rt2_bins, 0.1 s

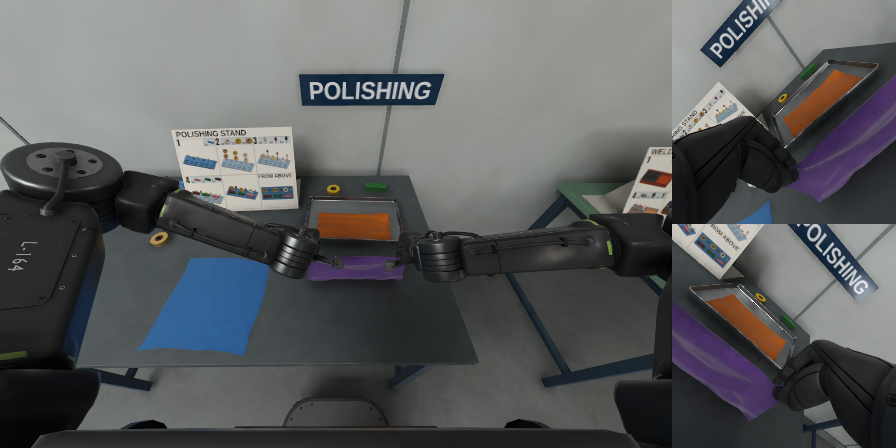R 453 -170 143, 9 0 -100, 100 -4 9, 0, tips 12 34 103, 18 44 105, 3 45 104, -10 39 102, -23 42 92. L 464 55 143, 9 -1 -100, -99 4 -9, 0, tips 12 -26 105, 17 -38 104, 4 -37 105, -10 -38 102, -24 -40 92. Base. Head 0 48. Camera 132 -1 630, 67 0 -74, 0 -100 0

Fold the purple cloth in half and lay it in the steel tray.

0 140 127 135 127 124 128 254 128 128 128 128 128 128 128 128 128 128 128 128 128 128 128 139 128 135 128 124 127 254 128 128 128 128 128 128 128 128 128 128 128 128 128 128 128 128 128 128 128 128
